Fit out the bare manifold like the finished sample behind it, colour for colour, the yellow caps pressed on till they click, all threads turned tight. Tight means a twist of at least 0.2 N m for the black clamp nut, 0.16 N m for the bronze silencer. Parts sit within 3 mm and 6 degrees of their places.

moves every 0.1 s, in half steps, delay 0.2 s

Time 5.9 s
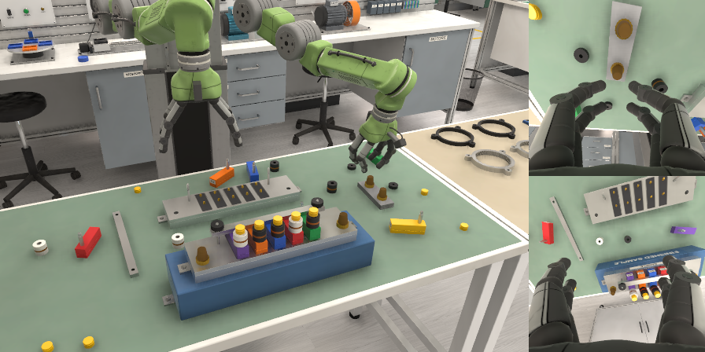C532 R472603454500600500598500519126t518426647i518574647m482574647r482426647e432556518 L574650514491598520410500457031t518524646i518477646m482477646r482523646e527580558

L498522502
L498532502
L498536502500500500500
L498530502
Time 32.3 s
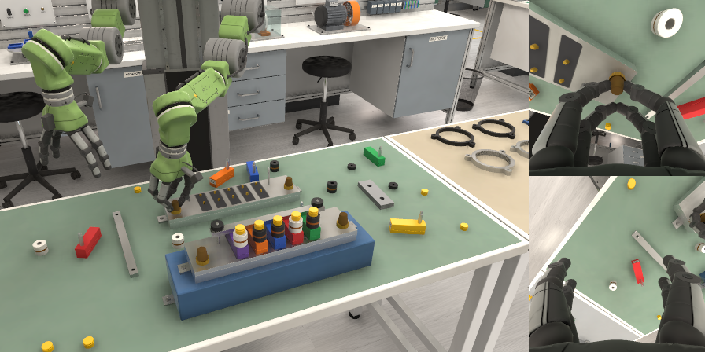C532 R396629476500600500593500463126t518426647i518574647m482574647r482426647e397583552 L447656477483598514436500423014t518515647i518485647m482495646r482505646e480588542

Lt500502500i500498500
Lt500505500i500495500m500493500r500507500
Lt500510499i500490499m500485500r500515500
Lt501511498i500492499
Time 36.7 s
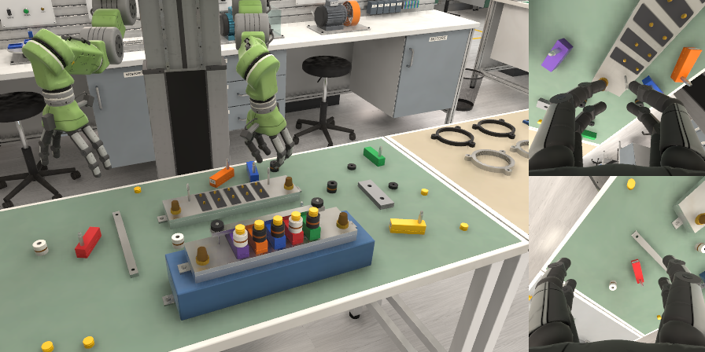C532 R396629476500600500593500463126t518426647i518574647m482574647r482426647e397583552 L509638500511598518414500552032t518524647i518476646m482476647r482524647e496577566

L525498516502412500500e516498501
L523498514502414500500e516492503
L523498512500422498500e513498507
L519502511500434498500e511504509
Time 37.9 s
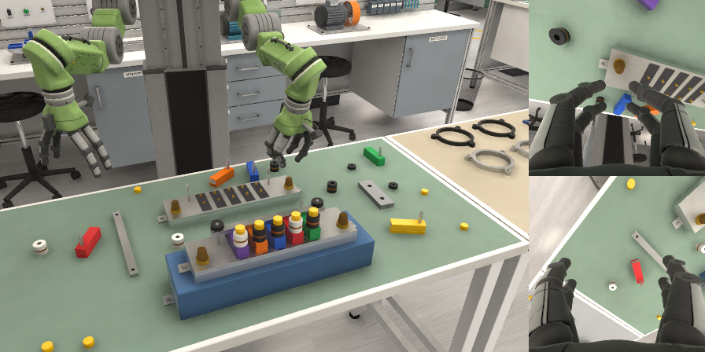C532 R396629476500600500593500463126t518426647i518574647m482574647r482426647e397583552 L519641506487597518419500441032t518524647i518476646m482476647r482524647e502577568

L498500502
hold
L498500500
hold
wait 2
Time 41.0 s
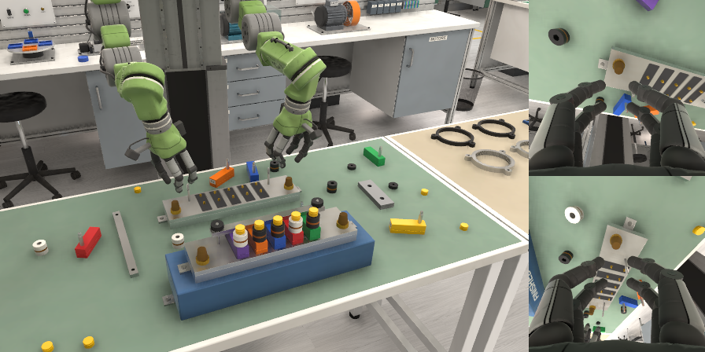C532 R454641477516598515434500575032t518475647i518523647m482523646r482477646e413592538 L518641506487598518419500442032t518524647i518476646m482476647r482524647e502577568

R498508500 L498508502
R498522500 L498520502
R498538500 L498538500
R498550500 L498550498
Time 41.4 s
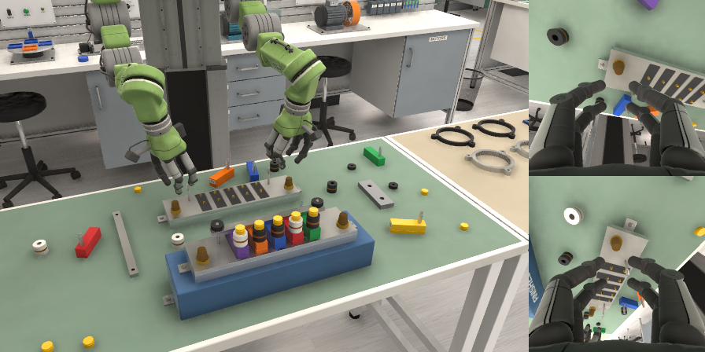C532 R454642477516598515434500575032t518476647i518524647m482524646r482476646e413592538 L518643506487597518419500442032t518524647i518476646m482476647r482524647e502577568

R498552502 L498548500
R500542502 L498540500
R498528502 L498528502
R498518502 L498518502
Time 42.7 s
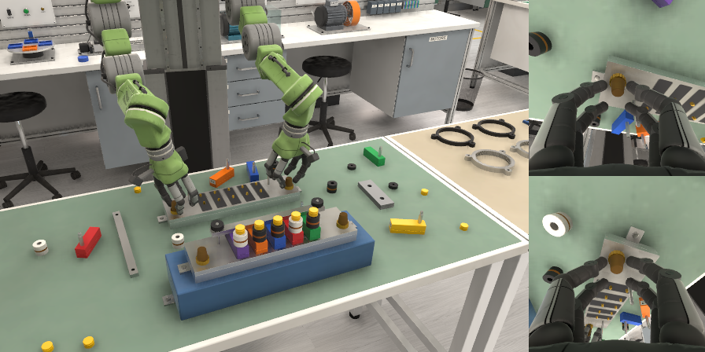C532 R454657477516598515434500575024t518480647i518520647m482520646r482480646e412597538 L518656505488598518419500442024t518520647i518479646m482480647r482520647e502584567

Rt500500499i500499500m500495500r500505500 Lt500500499i500505500m500505500r500495500
Rt500499499m500495500r500505500 Lt500501499i500501500m500505500r500495500
Rm500495500r500505500 Li500499500m500505500r500495500
Rm500495500r500505500 Li500499500m500505500r500495500
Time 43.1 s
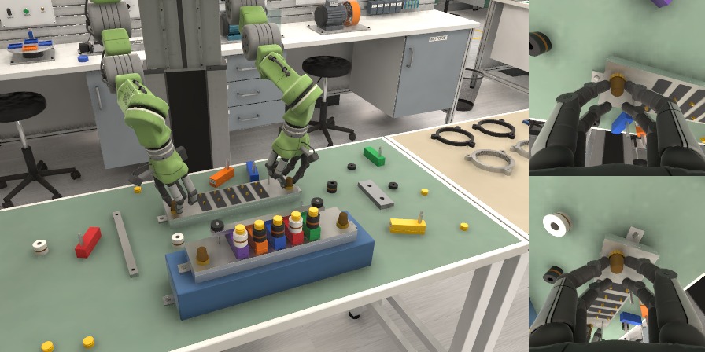C532 R454656477517598514434500575019t518483647i518518647m482515646r482485646e412597538 L518656505488598517419500442018t518517647i518483647m482485647r482515647e502584567

Rm500495500r500505500 Lm500505500r500495500
Rm500495500r500505500 Lm500506500r500494500
Rm500495500r500505500 Lt500498500i500504499m500503499r500497499
Rt500503499i500494498m500496498r500504498 Lt500494498i500510497m500508496r500492496
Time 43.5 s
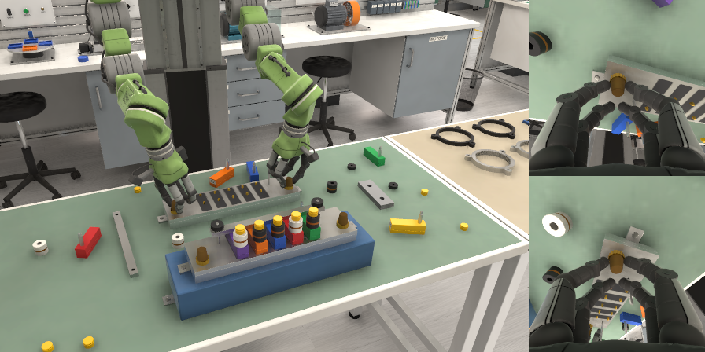C532 R454656477516598515434500575020t518482646i518518647m482509647r482491647e412597538 L518656505488598518419500442020t518518646i518483647m482491647r482509647e502584567

R500498502500504500500t500506498i500490496m500493496r500507496 L500498502500504500500m500507496r500493496
R500498500500520500500i500490497 L502498502500522502500t500494498i500509497m500508496r500492496
R502500498500542500500m500493497r500507497 L504500504500542502500t500494498i500509497
R502500494500566500500t500505499 L506500504498566500500t500493498i500510496m500509496r500491496
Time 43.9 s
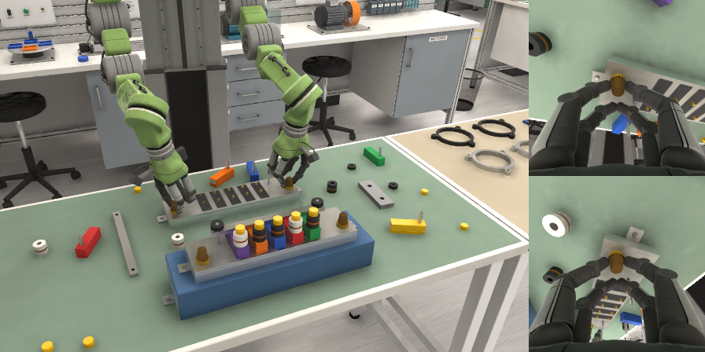C532 R454656477516598515434500575018t518483646i518517647m482507647r482493647e412597538 L518656505488598518419500442016t518517646i518485647m482494646r482506646e502584567

R501500492500584500500e495502510 L508500503498584500500t500492497i500511496m500510495r500490495e492522501
R501500492498598500500 L510500501500598500500
R499500490498606500500i500491497m500493497r500507497 L510500499500606498500t500491497i500513495m500512495r500488495
R497500490500610498500t500505498m500492497r500508497 L510500497500612500500t500490497i500514495m500513494r500487494
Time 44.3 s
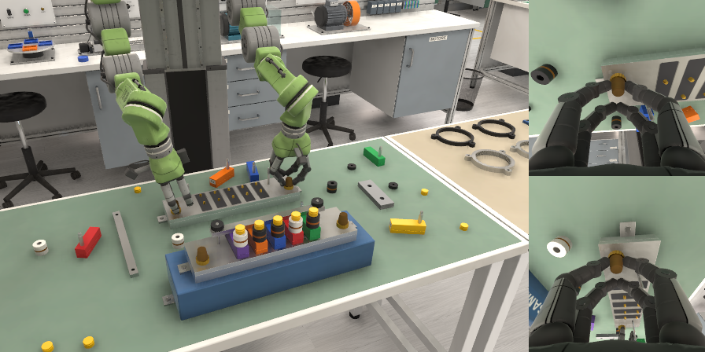C532 R454656475521598506475499597015t518484646i518516646m482506646r482494646e411598542 L520656506496598521401499486015t518517646i518485646m482494646r482506646e501586567

R495500490500612498500t500506498i500490497m500491496r500509496 L510500495500612500500t500489496i500516494m500514493r500486493
R491502491498610500500t500507497i500489496m500490495r500510495 L508500493500610500500t500489496i500518493m500516492r500484492
R489502493498610500500t500508497i500488496m500489495r500511495 L505500492500610500500t500488495i500519492m500517491r500483491
R488500495500610500500t500509497i500486495m500487494r500513494 L503500490500612500500t500487495i500521491m500518491r500482491
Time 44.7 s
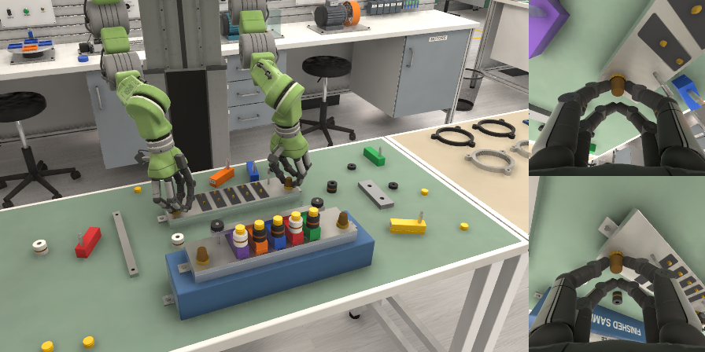C532 R454656472519598489554500584015t518484646i518515646m482506646r482494646e409599549 L523656505513598517422500563014t518516646i518485646m482494646r482506646e499591570

R488502497500610500500i500485494m500486493r500514493 L499502490500612500500
R486502501500612500500t500510496i500483494m500485493r500515493 L497502490500612500500
R486500503500612500500t500511495i500482493m500484492r500516492 L495502490500612500500
R486502505500610500500t501513495i500482493m500483491r500517491 L493500492500612500500
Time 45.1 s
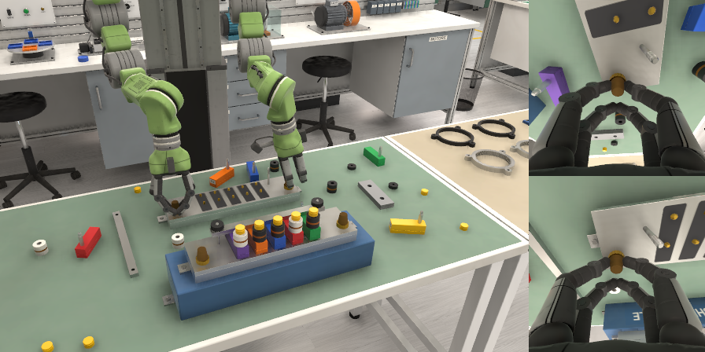C532 R452656470506598479596500527014t518485646i518515646m482506646r482494646e410598551 L525656502521598503484500599014t519516646i518486646m482495646r482505646e497597577

R487502509500610502500m500482491r500518491 L491502493500612500500
R489502511500612502500 L488502495500612500500
R489502513500612500500 L488500497500612500500
R493502515500610500500 L486502501500612500500
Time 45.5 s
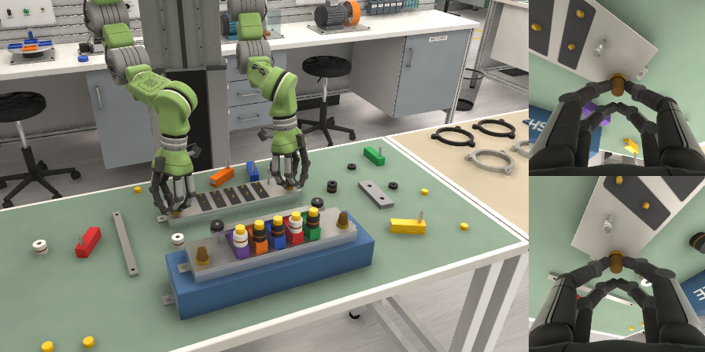C532 R449656471489598481585500447013t518485646i518514646m482505646r482495646e414594547 L524656499516598486563501578014t519516646i518486646m482495646r482505646e496600583

R495502514502610500500 L486502503500610500500
R497502516502612500500 L486502505500610500500
R501502516500612500500 L487502509500612500500
R503502516502612500500 L489502511500612500500t500486494i501519492
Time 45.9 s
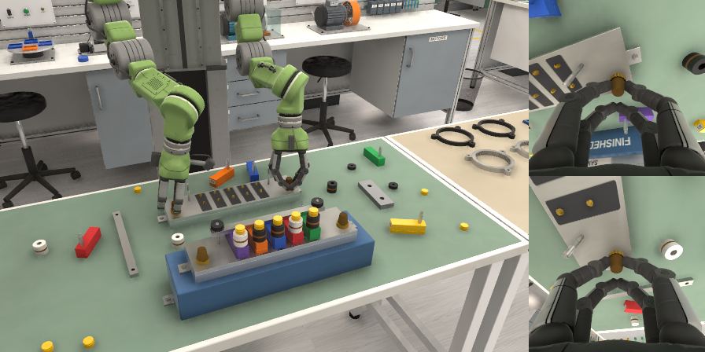C532 R447656473478598495517499402013t519485646i518514646m482505646r482495646e419587540 L520656498501598478600500505014t518516647i518486646m482495646r482505646e497601584

R505502514502610500500 L491502513500612500500
R509502511502610500500 L493502515500610500500
R509502509500606500500 L495502514500606500500
R509502507500592498500 L497502512500592500500
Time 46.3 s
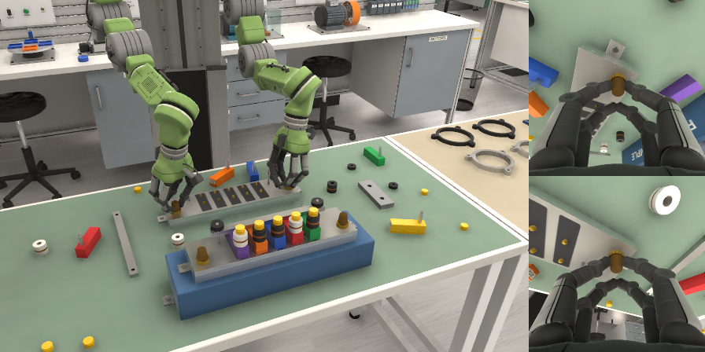C532 R448656477484598515431499428013t519485646i518514646m482505646r482495646e420580533 L517656499483598486563500422014t519516647i518486646m482495646r482505646e499601579

R508502505502574498500 L499500510500574500500
R506502504502558498500 L501500508500558500500
R504502504500542500500 L501502508500544500500
R502502504500522500500 L500500504500524502500
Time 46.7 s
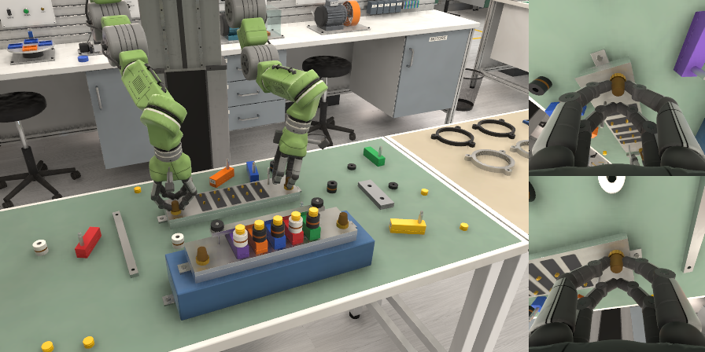C532 R450656478497598521401500489013t519485646i518514646m482505646r482495646e418576531 L516656502479598500499500400014t519516647i518486646m482495646r482505646e501601574

R502502504502508498500
hold
hold
R500502504t500507497i500490497m500491496r500509496 Lt500493497i501510497m500510496r500490496
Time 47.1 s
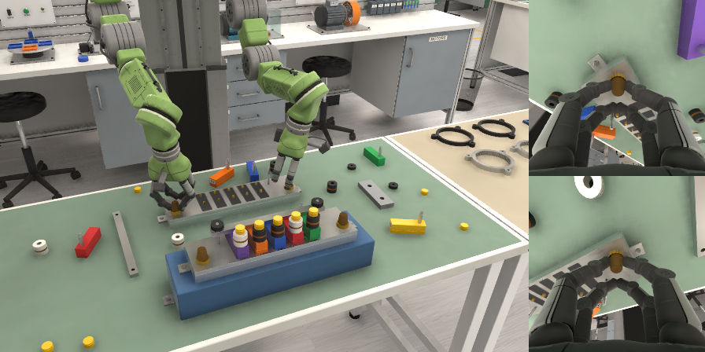C532 R451656478501598521400499509013t519485646i518514646m482505646r482495646e417575532 L516656503479598505478500402014t519516647i518486646m482495646r482505646e502600572

Rt500501500i500500501m500499500r500501500 Lt500501500i500501500m500501500r500499500
Rt500499500i500501500m500501500r500499500 Li500499500m500499500r500501500
Rt500498500i500502500m500501500r500499500 Lt500501500i500498500m500499500r500501500
Rm500502499r500498499 Lt500502499m500498499r500502499
Rt500497500i500502500m500502500r500498500 Lt500503500i500498500m500498500r500502500
Rt500491500i500508500m500513500r500487500 Lt500509500i500491500m500487500r500513500
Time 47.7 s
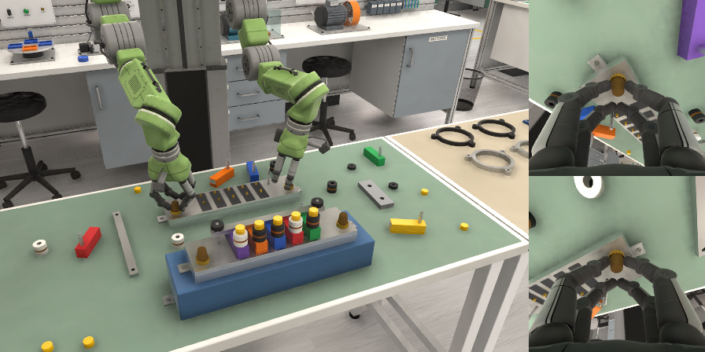C532 R451656478502598522400500509017t519484647i518516647m482507646r482493646e417575532 L516656503478598504479500402017t519518647i518485647m482493647r482507647e502600572

Rt500490500i500510500m500514501r500486501 Lt500506500i500490499m500486500r500514500
Rt500495500 Lt500503500i500494500
Rt500501500i500502500m500507500r500493500 Lt500498500i500499500m500493500r500507500
R498486500500488500500i500498500m500503500r500497500 L498482502500488500500
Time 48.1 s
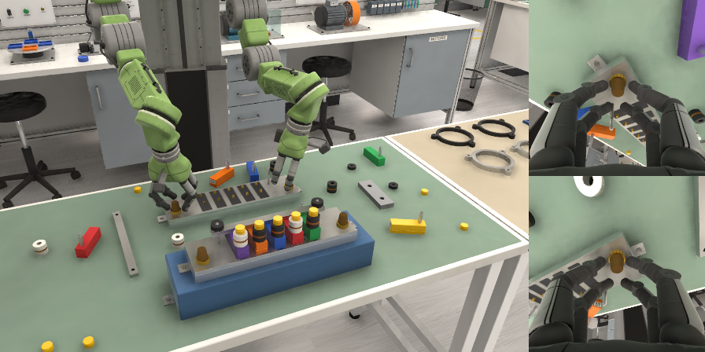C532 R451657478502597522400500509031t519476646i518523647m482516646r482484646e417575532 L516657503478598504479500402031t519525647i518478646m482484646r482516646e502600572

R494464500500468500500i500497500e502504502 L498454498500468500500
R492460501498444500500 L500448496500446500500
R490478503500422500500 L500472494500424500500
R490496499500406500500i500499500 L501496492500406500500
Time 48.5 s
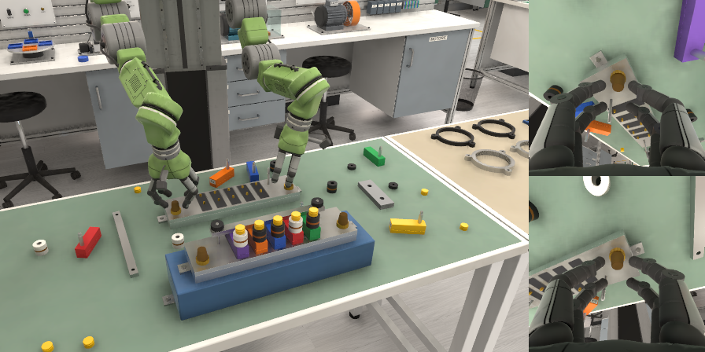C532 R451655478500597522400500502033t519476646i518525646m482522647r482478647e417576532 L516654503478597503486500401031t519523647i518476646m482478646r482522646e502599573

R489506493500394500500 L505506490500396500500
R489516493500390500500 L507514489500390500500
R491520491500388500500e501542520 L507520491500388500500e491502517
R493518490500388500500e501528514 L508520495500388500500e488510525
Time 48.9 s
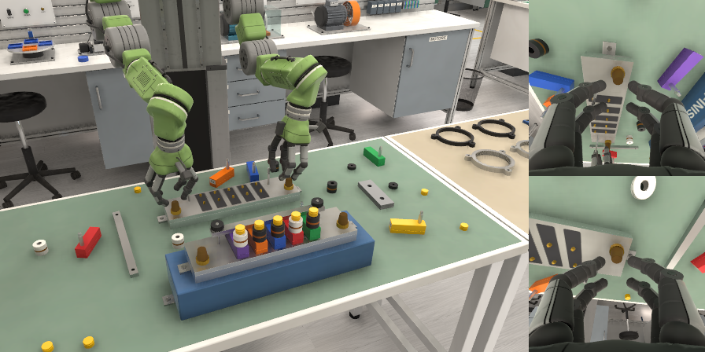C532 R449651477488598518417500444031t519476646i518523646m482522647r482477647e420578533 L517649500481598490545500411030t519523647i518477646m482477646r482523646e500598578

R495512490500388500500 L510518499500388500500
R497508490500386500500 L510514499500388500500
R501508490500386500500 L510514503500388500500
R503506490500388500500 L510512505500388500500
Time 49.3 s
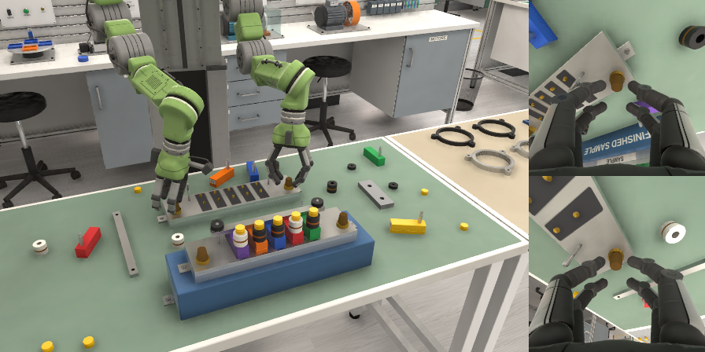C532 R447655474478598501498500400030t519476646i518523646m482523647r482477647e419585538 L520654498496598479599501485030t519523647i518477646m482477646r482523646e497599584

R505504492500386500500 L511508507500388500500
R510500493500386498500 L509502509500390500500
R510500495500388500500 L505500512500388498500
R510500499500388500500 L503498514500386500500
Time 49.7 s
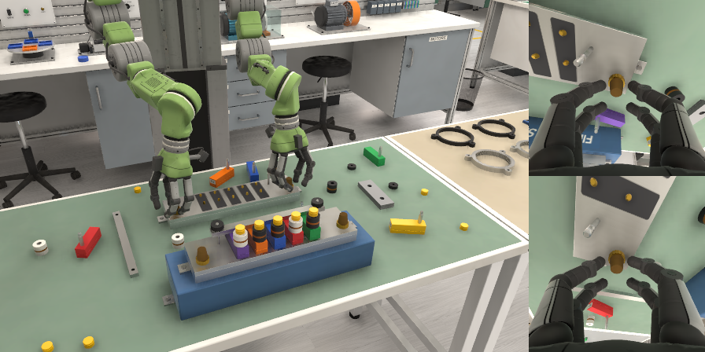C532 R448657471485598484574500433030t519476646i518523646m482523647r482477647e415591546 L523657499513598484577500564030t519523647i518477646m482477646r482523646e496598584

R512500501500386500500 L501498514500388500500
R512494503500386500500 L499496514500388500500
R511488507500386500500 L497490514500388500500
R511484509500388500500 L495488512500388500500
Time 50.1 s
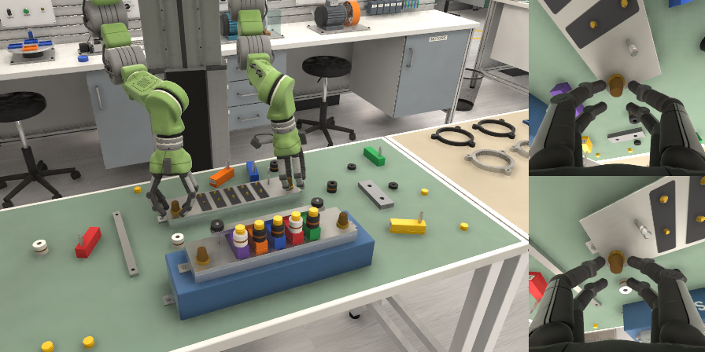C532 R451657470500598479600500500030t519476646i518523646m482523647r482477647e411595550 L524657501521598497514500599030t519523647i518477646m482477646r482523646e497595578

R509486511500388500500 L491490513500388500500e509476465
R505482512500386500500 L489488509500388500500e512474469
R503474514500386500500e503492484 L488480507500386500500e512468473
R501474514500388500500 L488476505500388500500
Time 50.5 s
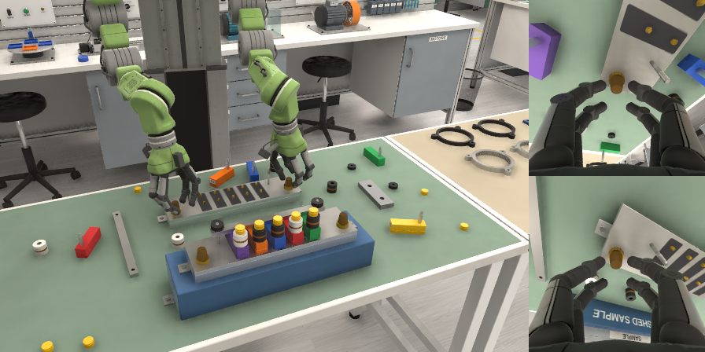C532 R454654472517598487557500582030t519477646i518523646m482523647r482477647e409596549 L523655505515598516428500569030t519523647i518477646m482477646r482523646e498589571

R499486514502388500500 L486478503500390500500
R497494512502398500500 L488482501500398500500
R495498510500416500500 L490492501500416500500
R495512508500434500500 L492512501500434502500
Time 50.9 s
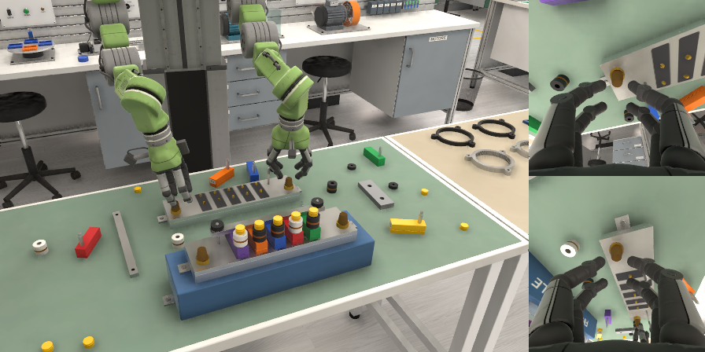C532 R455650475521598505475500597030t519477646i518523646m482523647r482477647e410593543 L520651506498598521400500492030t519523647i518477646m482477646r482523646e501581567

R495540508500450500500 L494538498500448502500
R496544506500466500500 L496542498500466500500
R498522502 L498522500
L498504502
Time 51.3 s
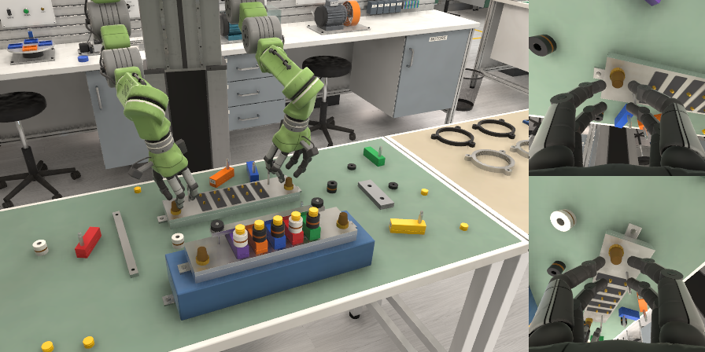C532 R454654477515598516430500571030t519477646i518523646m482523647r482477647e413593538 L518654505487598518418499442030t519523647i518477646m482477646r482523646e502579566

hold
hold
hold
Rt499502500i500498500m500497500r500503500 Lt500497500i500502500m500502500r500498500
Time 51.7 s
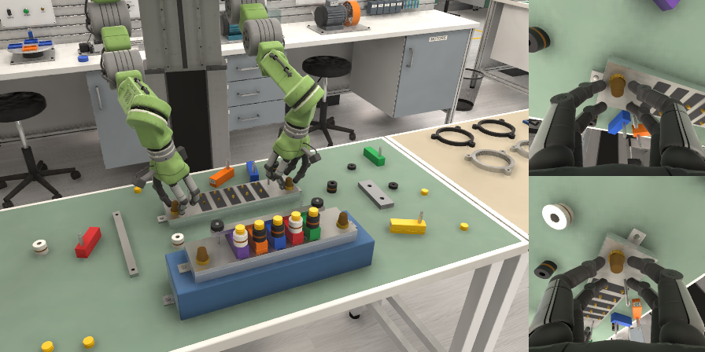C532 R453657477514598517425500567030t519477646i518523646m482523647r482477647e413594538 L518657505486598517422500437030t519523647i518477646m482477646r482523646e503580566

Rt499505500i500495500m500495500r500505500 Lt500495500i500505500m500504500r500496500
hold
Rt500505500i500495500m500495500r500505500 Lt500495500i500505500m500504500r500496500
Rt500505500i500495500m500495500r500505500 Lt500495500i500505500m500504500r500496500
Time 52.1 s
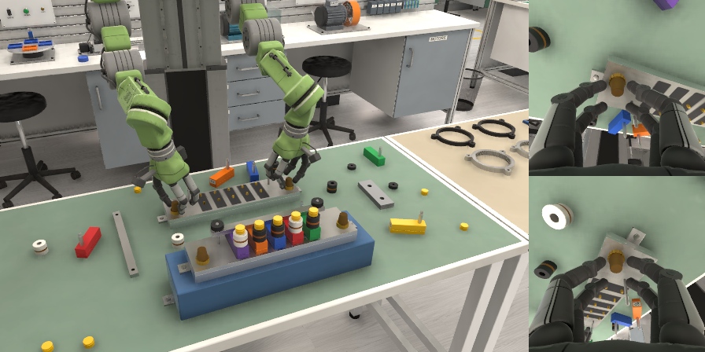C532 R453657477514598516426500567027t518478646i518521646m482521647r482479647e413594538 L518657505486598517422499438026t519520647i518478646m482479646r482521646e503580566

Ri500495500m500495500r500505500 Lt500495500i500505500m500504500r500496500
Rt500499500i500501500m500495500r500505500 Lt500501500i500502500m500504500r500496500
Ri500501500m500495500r500505500 Li500499500m500504501r500496501
Rm500495500r500505500 Lm500504500r500496500
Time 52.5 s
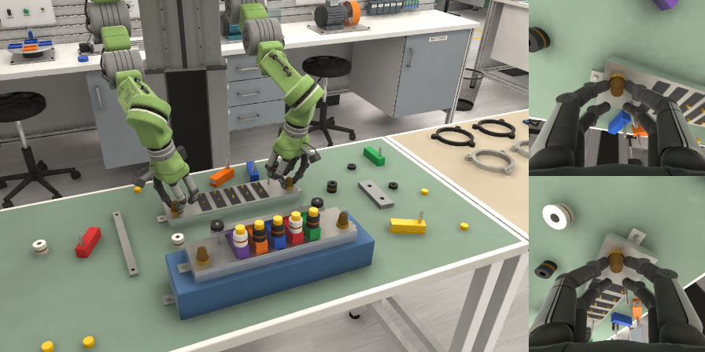C532 R453657477514598516426500567019t518483647i518517647m482516647r482484647e413594538 L518657505486598517422499438018t519516647i518483647m482483646r482517646e502580566

Rm500495500r500505500 Lm500504500r500495500
Rm500495500r500505500 Lm500505500r500495500
Rm500495500r500505500 Lm500505500r500495500
Rt500504499i500494498m500496498r500504498 Lm500505500r500495500
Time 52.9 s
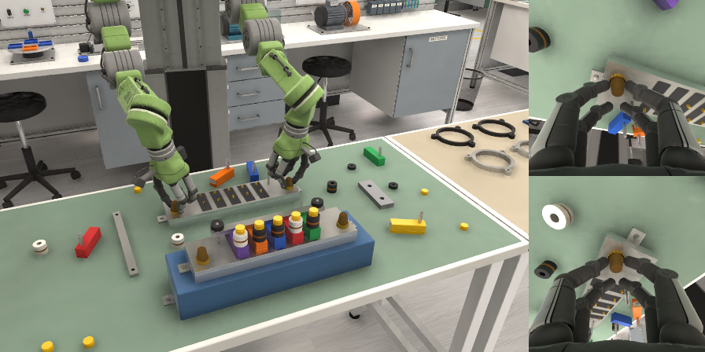C532 R453657477514598516426500567021t518481647i518518647m482509647r482491647e413594538 L518657505486598517422499438020t519518647i518482647m482488647r482512647e503580566

Rt500507498i500490497m500493496r500507496 Lm500505500r500495500
Lt500496499i500506498m500504498r500496498
Rt500506498m500493496r500507496 Lt500492498i500510497m500508496r500492496
R500500502500502500500m500493497r500507497 L500500502500502500500i500510497
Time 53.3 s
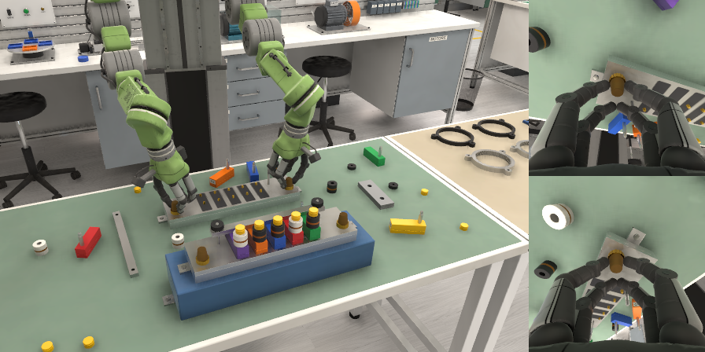C532 R453657477514598516426500567018t518482647i518517646m482507647r482493647e413594538 L518657505486598517422499438020t519518647i518482647m482492647r482507647e503580566

R500500500500520500500 L500500504500520500500
R502500498500544500500t500506498i500491497m500492497r500508497 L502500506500542500500t500493497i500510497m500508496r500492496
R504500494500568500500t500507497i500490496m500491496r500509496 L506500506500566500500t500492497i500511496m500510496r500490496e496516494
R503500492498588500500t501508497i500488496m500489495r500511495 L508500505500584500500t500491497i500513496m500511495r500489495
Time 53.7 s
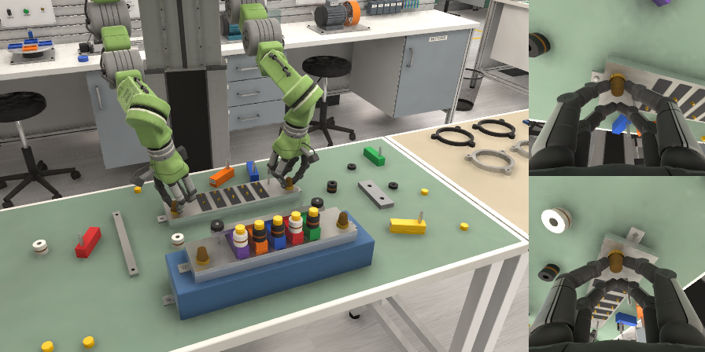C532 R454657477516598515433500574016t518483646i518515646m482506646r482494646e413594538 L518657505488598518416499446016t519516647i518484646m482494646r482506646e502581566

R501500492498602500500t501509497i500487496m500488495r500512495 L510500503500598498500t500490496i500514495m500512494r500488494
R501500490500610498500t501510497i500486495m500487494r500513494 L512500501500608498500t499489496i500515495m500513494r500487494
R497500488500612498500t500511496i500486494m500486493r500514493 L512500499500610500500i500516494m500515493r500485493
R495502488500612500500t500512495i500485493m500484492r500516492 L510500497500610500500t499487495i500516493m500516492r500484492
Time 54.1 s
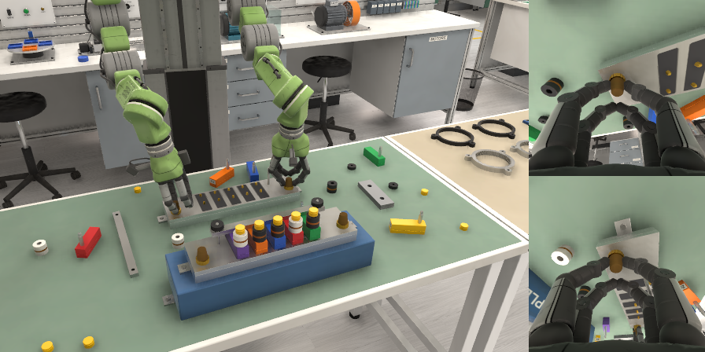C532 R455657474521598501495500600014t518484646i518513646m482506646r482494646e410596544 L521657506502598521400500509014t519515647i518485646m482494646r482505646e501584566

R491502491500612500500t500513494i500482492m500483491r500517491 L508500493500612500500t500486494i500517492m500517491r500483491
R489502493498612500500i500481492m500482491r500518491e499498512 L507500491500610500500t500486494i500519492m500518491r500482491e490534531
R488502495498614502500 L505500492500610500500
R486502497500614500500 L501500490500612500500
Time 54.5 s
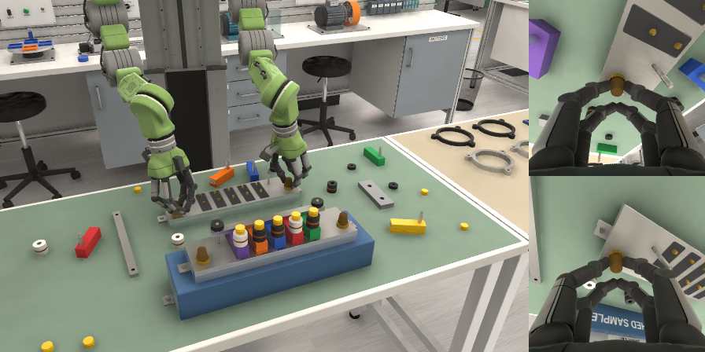C532 R454657471515598485572499569013t518485646i518514646m482505646r482495646e409597549 L524657504517598512441500580013t518515647i518486646m482494646r482505646e498589571

R486502499500614500500 L499500488500612500500
R484500503500612502500 L497500490500610500500
R486500507498612502500 L493500490500612498500
R487502509498614502500 L491502491500612498500
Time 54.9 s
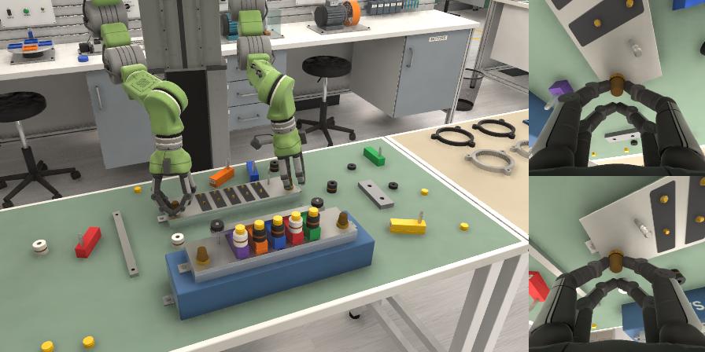C532 R450657470499598479600500491013t518484646i518514646m482505646r482495646e411595550 L524657501521598495519501598013t518515647i518485646m482495646r482505646e497595579

R489502511500614500500 L490502495500612500500
R489502513500614500500 L488500495500612500500
R493502515502612500500 L488502497502612498500
R495502516502614500500 L486502501500612498500
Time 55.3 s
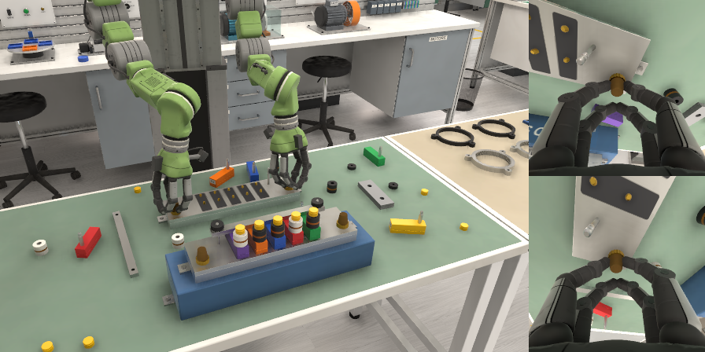C532 R448657471484598485567499426013t518485646i518514646m482505646r482495646e416590545 L523657498512598482580501560014t518515647i518485646m482495646r482505646e496598584

R497502516500614500500 L486502503500610500500
R501502516500614500500 L486502507500610500500
R503502516502612500500 L489502509500612500500
R507502514502612500500 L489502511500612500500
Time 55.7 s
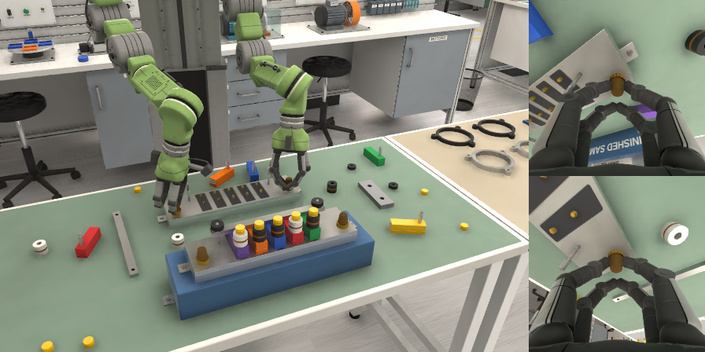C532 R447657475479598504478499403013t518485646i518514646m482505646r482495646e419583538 L519657498493597479595500470014t518515647i518486646m482495646r482505646e497600584

R509502511502612500500 L491500513500610500500
R511502509502610498500 L493500513500606500500
R509502507502596498500 L497502512500592498500
R508502505500576498500 L499500510500574498500
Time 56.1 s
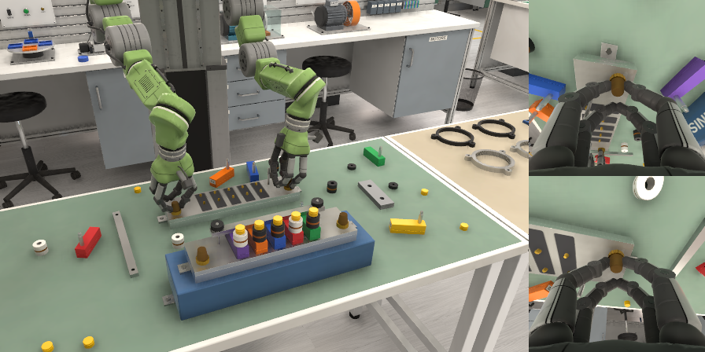C532 R449657477489598518412499452013t518485646i518514646m482505646r482495646e420576532 L517657500480597490542500409014t518515647i518486646m482495646r482505646e500599578

R506502504500558498500 L499500508500558500500
R504500504502544498500 L500500506500542500500
R504500502502526498500 L500500504500524500500
hold
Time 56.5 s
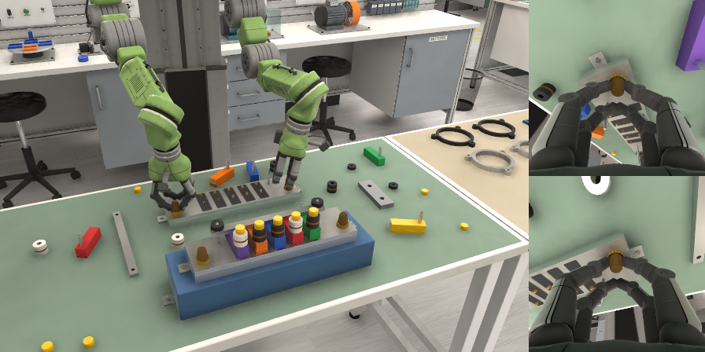C532 R451657478500598521400499503013t518484646i518514646m482505646r482495646e418573531 L516657502478598502491500400014t518515647i518486646m482495646r482505646e501599573

hold
Rt500510496i500486494m500486493r500514493 Lt500489495i499514494m500514493r500486493
Rt500503499i500495498m500495498r500505498 Lt500496499i500505499m500505498r500495498
Rt500499500i500501500m500501500r500499500 Lt500501500i500499500m500499500r500501500
Rt500499500m500501500r500499500 Lt500501500i500499500m500499500r500501500
Rt500498500i500502500m500502500r500498500 Lt500502500i500498500m500498500r500502500
Rt500497500i500503501m500502500r500498500 Lt500502500i500498500m500498500r500502500
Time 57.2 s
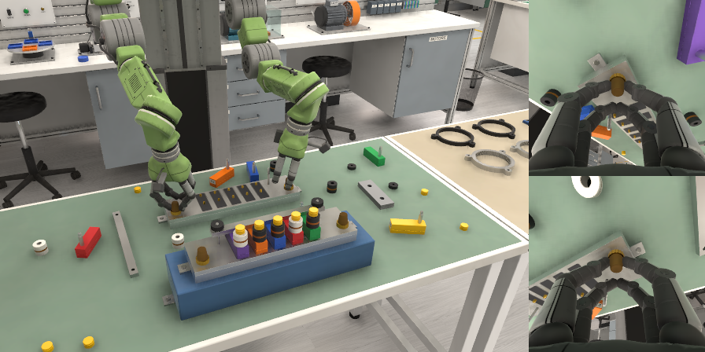C532 R451657478502598522401499511014t518484646i518514646m482506646r482494646e418573531 L516657502478598503484500401015t518516647i518485646m482494646r482506646e502599572

Rt500494500i500506500m500507500r500493500 L498500502t500506500i500494500m500493500r500507500
R498500502t500492500i500509500m500514500r500486500 Lt500509499i500491500m500486500r500514500
Rt500495500i500510500m500513500 Lt500506499i500493500r500514500
Rt500499500i500504500r500490500 Lt500501499i500498500
R500494502500498500500t500502500i500499500m500505500 L500494500500498500500t500498500m500495500
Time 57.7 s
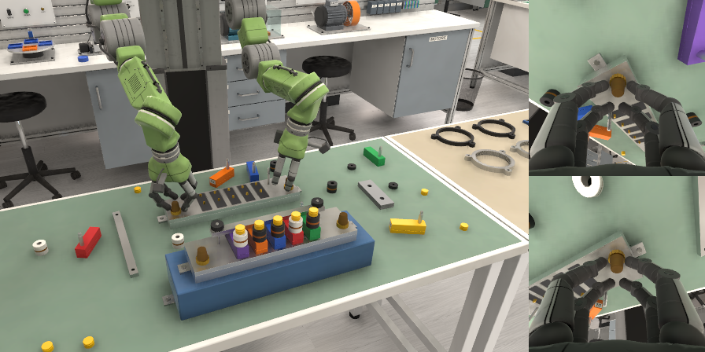C532 R451657478502598522401500511027t518477646i518520646m482513646r482487646e417573531 L516657502478598503485500401028t518523647i518479646m482487646r482513646e502599572

R498472502500482500500e502504502 L500468500500484500500
R494452500500462500500e502510506 L500446498500466500500e500486502
R490464501500432500500e506522504 L498460496500440500500e497488514
R488490501500406500500e512526501 L500486494500418500500
